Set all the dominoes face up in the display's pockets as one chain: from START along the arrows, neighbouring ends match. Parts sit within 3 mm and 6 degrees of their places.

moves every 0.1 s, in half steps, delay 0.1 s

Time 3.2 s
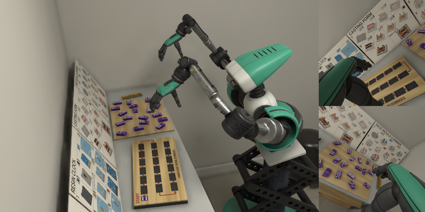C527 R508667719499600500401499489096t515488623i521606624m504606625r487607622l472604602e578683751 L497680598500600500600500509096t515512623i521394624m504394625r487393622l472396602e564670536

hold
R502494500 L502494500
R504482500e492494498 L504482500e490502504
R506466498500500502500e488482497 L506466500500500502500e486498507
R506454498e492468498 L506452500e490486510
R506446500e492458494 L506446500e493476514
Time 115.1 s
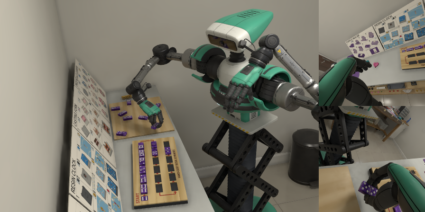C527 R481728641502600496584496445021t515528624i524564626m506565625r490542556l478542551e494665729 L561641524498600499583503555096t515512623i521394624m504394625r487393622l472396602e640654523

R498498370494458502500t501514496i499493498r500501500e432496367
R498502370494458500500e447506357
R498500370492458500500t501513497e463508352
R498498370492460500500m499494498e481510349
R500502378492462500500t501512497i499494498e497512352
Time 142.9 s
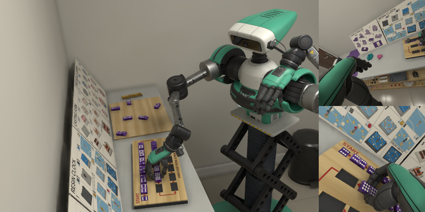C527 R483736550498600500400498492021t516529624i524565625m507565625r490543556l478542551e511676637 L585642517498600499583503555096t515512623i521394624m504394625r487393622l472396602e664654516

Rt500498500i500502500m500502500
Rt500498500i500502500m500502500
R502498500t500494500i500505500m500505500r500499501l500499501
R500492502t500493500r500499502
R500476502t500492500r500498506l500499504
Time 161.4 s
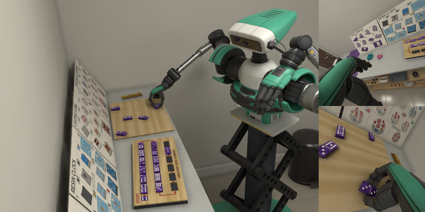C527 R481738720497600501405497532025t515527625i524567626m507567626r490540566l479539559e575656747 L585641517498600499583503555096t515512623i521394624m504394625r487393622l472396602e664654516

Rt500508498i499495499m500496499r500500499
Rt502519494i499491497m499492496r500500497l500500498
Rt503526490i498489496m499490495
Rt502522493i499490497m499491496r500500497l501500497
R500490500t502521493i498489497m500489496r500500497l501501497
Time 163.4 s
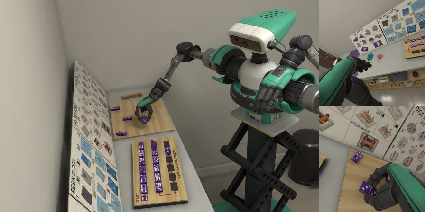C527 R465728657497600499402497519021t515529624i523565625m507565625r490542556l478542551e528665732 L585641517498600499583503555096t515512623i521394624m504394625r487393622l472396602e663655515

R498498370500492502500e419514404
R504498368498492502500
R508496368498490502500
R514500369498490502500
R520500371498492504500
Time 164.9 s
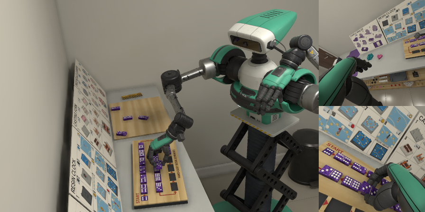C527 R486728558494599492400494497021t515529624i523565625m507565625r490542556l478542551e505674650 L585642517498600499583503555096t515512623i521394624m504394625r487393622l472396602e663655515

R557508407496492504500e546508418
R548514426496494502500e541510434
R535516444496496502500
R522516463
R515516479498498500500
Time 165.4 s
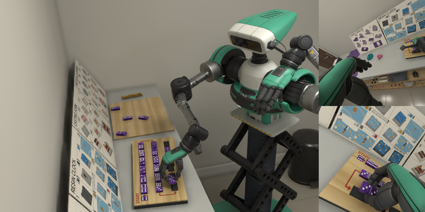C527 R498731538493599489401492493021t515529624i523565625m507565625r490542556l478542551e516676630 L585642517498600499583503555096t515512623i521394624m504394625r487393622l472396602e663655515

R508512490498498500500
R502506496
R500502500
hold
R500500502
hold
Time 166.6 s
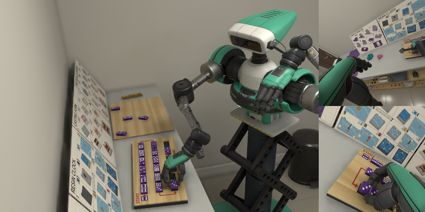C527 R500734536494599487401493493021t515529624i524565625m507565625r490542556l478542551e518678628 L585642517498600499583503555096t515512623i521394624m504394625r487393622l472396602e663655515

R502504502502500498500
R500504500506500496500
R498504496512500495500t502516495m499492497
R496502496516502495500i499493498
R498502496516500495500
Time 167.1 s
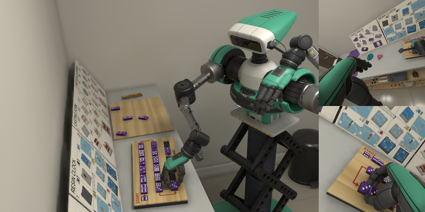C527 R500736536497600493400496493021t515529624i524565625m506565625r490542556l478542551e519679626 L585641517498600499583503555096t515512623i521394624m504394625r487393622l472396602e663655515

hold
Ri499492498
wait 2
R500500500t501513496i499494498m500493497
R500498500t500504499i500498499m500498499
Rt500499500i500501500m500501500
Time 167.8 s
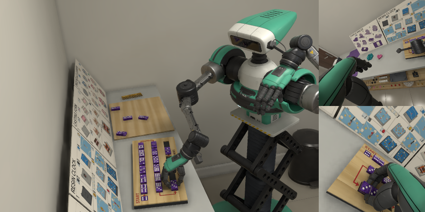C527 R500736536498600499400498492021t515529624i524565625m506565625r490542556l478542551e522678623 L585642517498600499583503555096t515512623i521394624m504394625r487393622l472396602e663655515

Rt500499500m500501500
Rt500498500i500502500m500502500
Rt500498500i500503500m500502500
R500496500t500495500i500506500m500505500r500499502l500499501
R500490500t500495500m500505500r500497503
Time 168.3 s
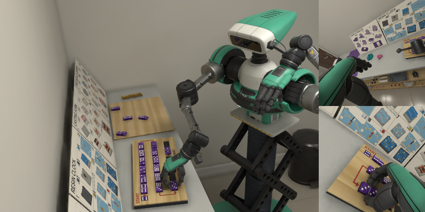C527 R500736536498600498400498492027t515526624i525568625m506568625r490542556l478542551e522678623 L585641517498600499583503555096t515512623i521394624m504394625r487393622l472396602e663655515

R500476500i499503500r500498506l501498505
R500466502l501499504
R497466518502498500500r500500503
R492476538502494500500r500500502l501499503e464484536
R483488563500488500500r500500502e443488569
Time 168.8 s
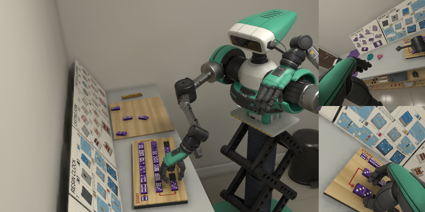C527 R499729538498600499400498491036t515521624i524572625m506573625r490540562l479540555e520676625 L585642517498600499583503555096t515512623i521394624m504394625r487393622l472396602e663655515

R478496585500482498500r500500502l500499503e433494597
R473502611502476498500r500500502e430498623
R468502627502472498500r500500502e437496643
R468502633502472498500l500501501e450494654
R467502635500472498500e468492659
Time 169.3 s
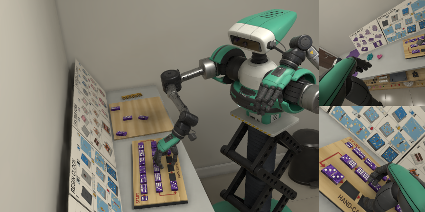C527 R493728563498600498404497472036t515521624i524572625m506573625r490540565l479538559e504674651 L585642517498600499583503555096t515512623i521394624m504394625r487393622l472396602e663655515

R470502633500470498500e486490660
R468502633502470498500e504488660
R468500633502472498500e522488659
R468500633500472498500e539482652
R468500633500472498500
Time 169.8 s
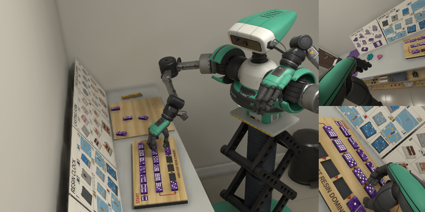C527 R484728597498600498414497449036t515521624i524572625m506573625r490540566l479539559e502671691 L585642517498600499583503555096t515512623i521394624m504394625r487393622l472396602e664654516

R466500630500472498500
R466500630500472498500
R468498631498472498500
R468498631498472500500
R466500630500472500500
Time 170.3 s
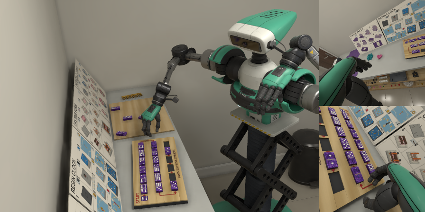C527 R476728630499600497430497429036t515521624i524572625m506573625r490540566l479539559e520667725 L585641517498600499583503555096t515512623i521394624m504394625r487393622l472396602e663655515

R464500630500472500500
R464500630500472500500
R466500630500470500500e554496533
R466502628500470500500e543500522
R470506617500474500500e525508513
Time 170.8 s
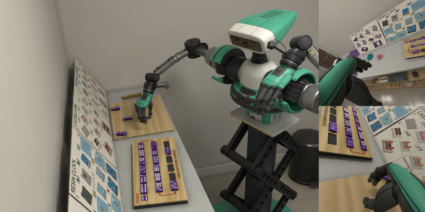C527 R468728664499600497449497414036t515521624i524572625m506573625r490540566l479539559e539663739 L585641517498600499583503555096t515512623i521394624m504394625r487393622l472396602e663655515

R475514601500478500500e514508507
R480516575500482500500e502504500
R485520555502486500500
R490518536502490500500
R495514520
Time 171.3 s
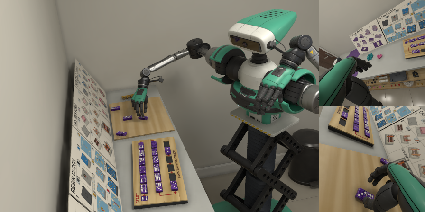C527 R462732686499600497464497407036t515521624i524572625m506573626r490540566l479539559e543664741 L585642517498600499583503555096t515512623i521394624m504394625r487393622l472396602e663655515

R500510508
R500506502
hold
hold
hold
R500506500500498500500
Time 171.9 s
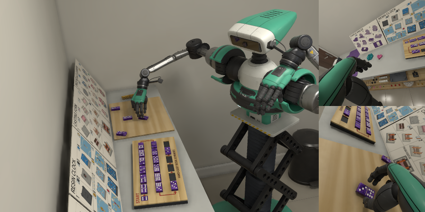C527 R462734687499600497465497406036t515521624i524572625m506573625r490540566l479539559e542664741 L585641517498600499583503555096t515512623i521394624m504394625r487393622l472396602e663655515

R500514500
R500518500
R500518500
R502516500
R500510500
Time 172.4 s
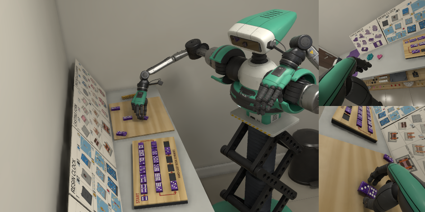C527 R462738687499600497466497406036t515521624i524572625m506573626r490540566l479539559e541665740 L585641517498600499583503555096t515512623i521394624m504394625r487393622l472396602e663655515

hold
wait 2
Rt500505500i500495500m500495500
hold
Ri500495500m500495500
Rt500504500i500495500m500495500
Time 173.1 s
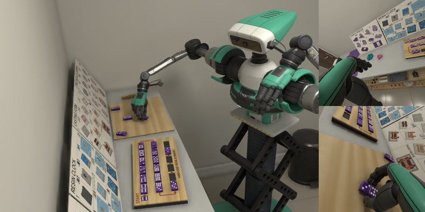C527 R462738687499600497466497406029t515525624i524569625m506569626r490540566l479539559e540665740 L585641517498600499583503555096t515512623i521394624m504394625r487393622l472396602e663655515

Rt500504500i500495500m500495500
Rt500504500
Rt501511497i499495498m500495497r500500499l500500499
Rt502523492i498490496m500490495r500500497l500500497
R500490500t503526491i498488496m500489495l501500497
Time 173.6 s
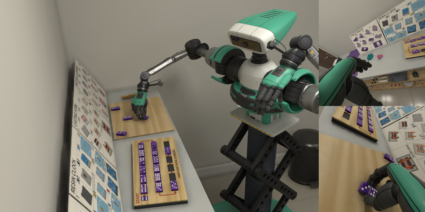C527 R462738687499600497466497406022t515527625i524564626m506565626r490540566l478539559e540665740 L585641517498600499583503555096t515512623i521394624m504394625r487393622l472396602e663655515

R500474500t502523492i499489497r500500497
R502464490500502502500t502523492i499487497m499488496r500500497l501501498
R507464474500506500500i499488496l501501498
R514468451500510500500t502521493m499489496r500500497l500500498
R522470427500516500500t502519494i498490497m500490496r500500497l500500498
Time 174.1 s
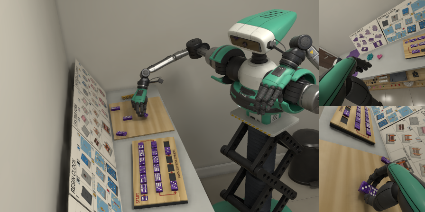C527 R462732685499600497464497407020t515529624i524564626m506564625r491540561l479540555e542664741 L585641517498600499583503555096t515512623i521394624m504394625r487393622l472396602e663655515

R527478405500522500500t502518494i498491497m500491496l500500498
R532488385500528500500t502517495i499492498m500492497r499501498l500501498
R536496374500530500500t501516496l500501498
R538498370500532502500r500501499
R538500370500532502500r500501499l500501499
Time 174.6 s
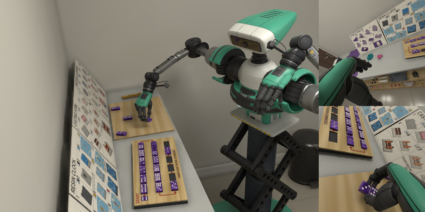C527 R469728660498600498446498416021t515528624i524564625m506564625r490541558l479541552e539662739 L585641517498600499583503555096t515512623i521394624m504394625r487393622l472396602e663655515

R536500370500532502500t501515495i499493498m500493497
R534498372500532502500t501515496r500501499
R534498372502532504500t501514496r500501499e408522413
R536498372502532504500t501515496e407518395
R534498372502532506500e410516373
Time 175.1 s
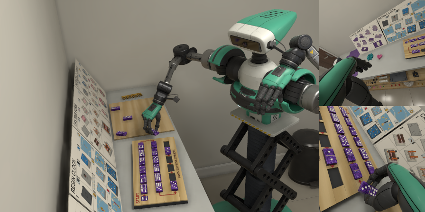C527 R478728627496600499425497434021t515528624i524564625m507564625r490542556l478542551e520667725 L585641517498600499583503555096t515512623i521394624m504394625r487393622l472396602e663655515

R534502372502532504500
R534498370504532506500
R536498370504532504500
R536498370504532506500e474514327
R536500370504532506500t502516495r499501500e496510326
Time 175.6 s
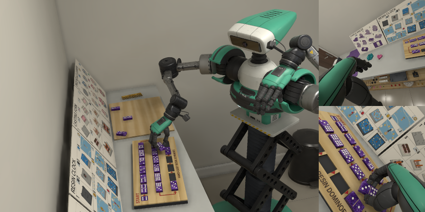C527 R487728593493600503410495457021t515528624i524564625m507564625r490542556l478542551e501673687 L585641517498600499583503555096t515512623i521394624m504394625r487393622l472396602e663655515

R536498370504530506500e518508327
R536500378504528504500e536510342
R531506391504526504500e547510360
R524512411502520504500t502517495i499492498m499492497e549510388
R519516433502514504500e546510416
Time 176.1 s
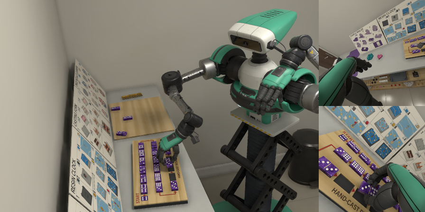C527 R495729562492599509402493483021t515528624i524564625m507564625r490543556l478542551e507675646 L585642517498600499583503555096t515512623i521394624m504394625r487393622l472396602e663654515

R512518455500510502500i498491497e535508444
R507518474500506502500
R501512488
R500506496
Rt501518495m500491497
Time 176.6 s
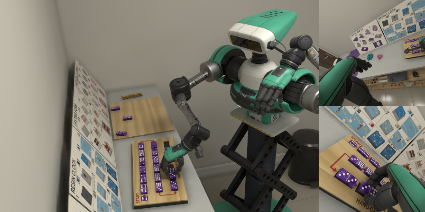C527 R499733551491599511401492491021t515528624i523564625m506564625r489543556l478542551e515677632 L585642517498600499583503555096t515512623i521394624m504394625r487393622l472396602e663655515

R500500500t501519494
hold
hold
Rt502518494
R500502502
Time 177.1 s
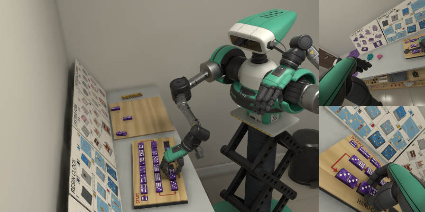C527 R498733551491599510401492491021t515528624i523564625m507564625r489543556l478542551e515677632 L585642517498600499583503555096t515512623i521394624m504394625r487393622l472396602e663655515

R500504502498502498500
R500506502
R500508502
R500508500
R502504498
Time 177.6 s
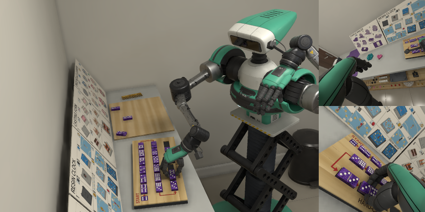C527 R498735551492599510401492492021t515529624i523564625m507564625r489543556l478542551e515678632 L585642517498600499583503555096t515512623i521394624m504394625r487393622l472396602e663655515

R502502500496500498500
R500504502490500494500
R498504504486500491500
R498504506484500491500
R498504506488500493500
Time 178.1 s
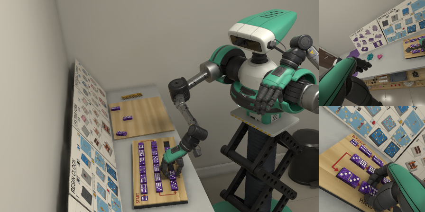C527 R499735551496600503400496492020t515529624i523564625m507564625r489543556l478542551e513679635 L585641517498600499583503555096t515512623i521394624m504394625r487393622l472396602e663655515

hold
hold
hold
R500502500t501510498i500495499m499495498
R500500500t501500500i500499500m500499500
Rt500499500i500501500m500501500
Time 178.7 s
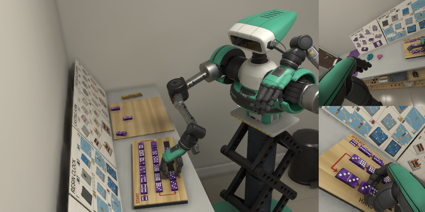C527 R498736551498600499400498492021t515528624i523564625m507564626r489543556l478542551e511680638 L585642517498600499583503555096t515512623i521394624m504394625r487393622l472396602e663655515

Rt500498500i500502500m500502500
Rt500498500i500502500m500502500
Rt500497500i500503500m500503500
R502496500t500493500i500505500m500506500r500499502l500498502
R500492500t499492501r500498506l501497503
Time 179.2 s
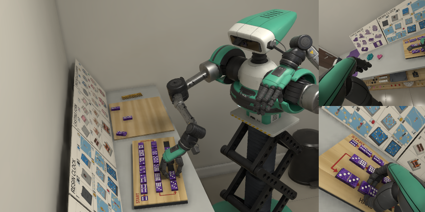C527 R498736551498600499400498492026t516526624i524568626m507567626r489543556l478542551e512680638 L585641517498600499583503555096t515512623i521394624m504394625r487393622l472396602e663655515

R500478500t499495501r500499505l501498505
R498466504t500499500r500499503l500500504
R493464516500504500500t500502500r500500502l500500503
R486470533500510500500r500500502
R475484557500518500500r500500502l501500502e478490539
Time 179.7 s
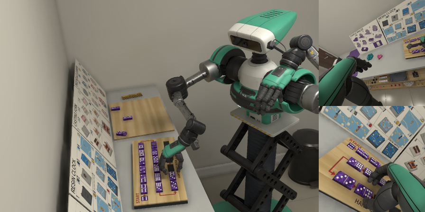C527 R498730552498600499400498493037t515520624i524572626m507573626r490541562l478539557e510678639 L585642517498600499583503555096t515512623i521394624m504394625r487393622l472396602e663655515

R466494576500524500500r500500502e473494555
R457500596500530500500r500500502l501500502e473500569
R453502612502534500500e474504581
R448500618502536498500l500500501e478504585
R448500620502536498500r500499501e482504587
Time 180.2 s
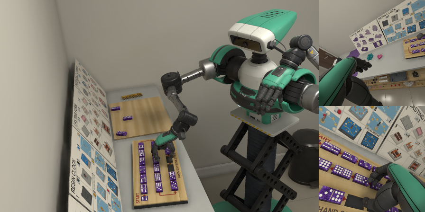C527 R489728573497600499401497515036t515521625i524572626m507573626r490541565l479539559e504677654 L585641517498600499583503555096t515512623i521394624m504394625r487393622l472396602e663654515

R448500620502536500500e486500587
R450500620502536500500e492498588
R448500618502536500500e498496586
R448500618502536498500e504496584
R448502620502536498500e508494580
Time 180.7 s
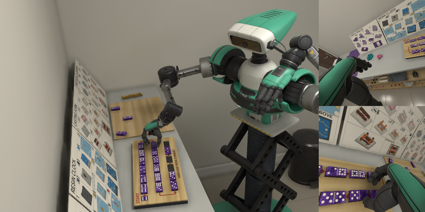C527 R476728604497600500411497545036t515521625i524572626m507573626r490540566l479539560e501677677 L585641517498600499583503555096t515512623i521394624m504394625r487393622l472396602e663655515

R448500620500536500500e512492579
R448500618500538500500e514490575
R450500618502536500500e517490569
R448498618502536500500e519490563
R448498618502536500500e521488557
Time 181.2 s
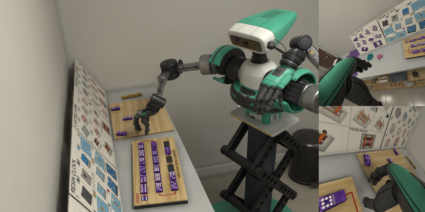C527 R463728634498600501430498571036t515521625i524572626m507573626r490540566l479539560e504675697 L585642517498600499583503555096t515512623i521394624m504394625r487393622l472396602e663655515

R448500618502536500500e522488551
R448500618502536500500e520488545
R448500618500536500500
R448500616500536500500
R455506606502532500500
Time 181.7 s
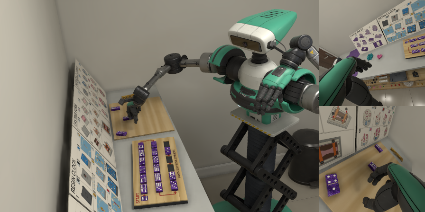C527 R450728665499600502456498590036t515521625i524572626m507573626r490540566l479539560e510672710 L585642517498600499583503555096t515512623i521394624m504394625r487393622l472396602e663655515

R462512590502526500500
R471516569502520502500
R477516551500516502500
R486516531500510500500
R493514518500506500500
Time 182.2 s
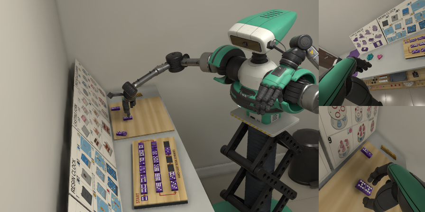C527 R441731686499600503477497597036t515521625i524572626m507573626r490540566l479539560e512673714 L585641517498600499583503555096t515512623i521394624m504394625r487393622l472396602e663655515

R498510506
hold
hold
R500500500
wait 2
R500508500500502500500
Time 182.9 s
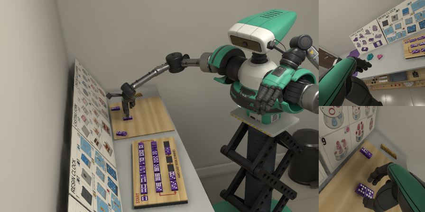C527 R440733689499600503480497598036t515521625i524572626m507573626r490540566l479539560e512673713 L585641517498600499583503555096t515512623i521394624m504394625r487393622l472396602e663655515

R500516500
R500522500
R500522500
R500516500
R500508500
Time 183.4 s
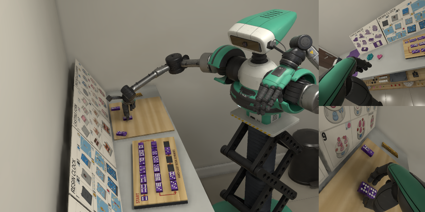C527 R440737689500600503481497598036t515521625i524572626m507573626r490540566l479539560e511674713 L585641517498600499583503555096t515512623i521394624m504394625r487393622l472396602e663655515

hold
hold
hold
R500500502t500506500i500494500m500494500
hold
Ri500494500m500494500
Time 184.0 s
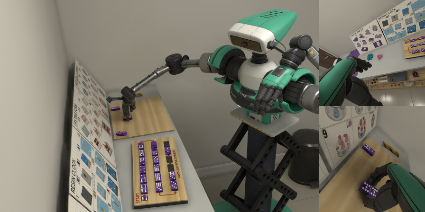C527 R439738689499600503480497598030t515524625i524569626m507570626r490540566l479539560e511675712 L585641517498600499583503555096t515512623i521394624m504394625r487393622l472396602e663655515

R500500500t500505500i500495500m500494500
Rt500505499i500496499m500496499
Rt501517495i499491497m499492496r500500498l500500498
Rt503528490i498487496m499488494r500500497l501500497
Rt502524491i498489496m499490495
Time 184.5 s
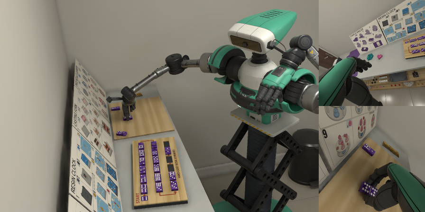C527 R439739689500600503480497598021t515528624i524564625m506565625r490540565l478539559e511675712 L585641517498600499583503555096t515512623i521394624m504394625r487393622l472396602e663655515

R500490500t502523492m500489496r500500497l501501497
R500474500t502521493r500500497
R504464492500498500500m500490496l500500498
R511464477500492500500t502520493i499489497r500500497l500500498
R522468455500486500500t502519494i499490497l500500498e500486502
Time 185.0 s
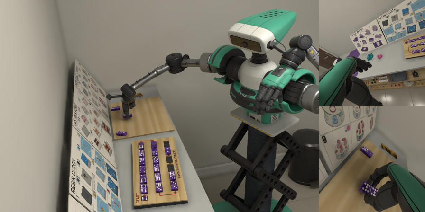C527 R440734688500600503479497598020t515529624i524564625m507565625r490540561l479540555e512674713 L585641517498600499583503555096t515512623i521394624m504394625r487393622l472396602e663655515

R531470435500478500500r500501497l500501498e498486500
R540476414500470500500t502518495m499491497l500501498
R549488396502464498500i498491498r500501498
R554494386502462498500r500501498l500501498
R556498385500460498500
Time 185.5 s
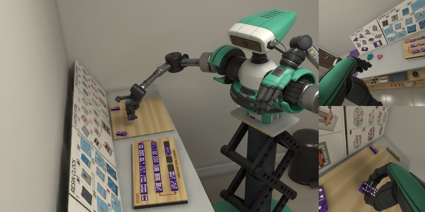C527 R450728667499600504456496590021t515529624i524564625m506564625r490541557l478541552e511672712 L585641517498600499583503555096t515512623i521394624m504394625r487393622l472396602e663655515

R556500385500460498500t502517495m500492497r500502499
R556500385500460498500t502516495i499492497m500493497e478506451
R556500385502460498500t501515496e477506443
R556498385502460498500t501514496i499492498e477508437
R556500385502460498500t501515496e479512431
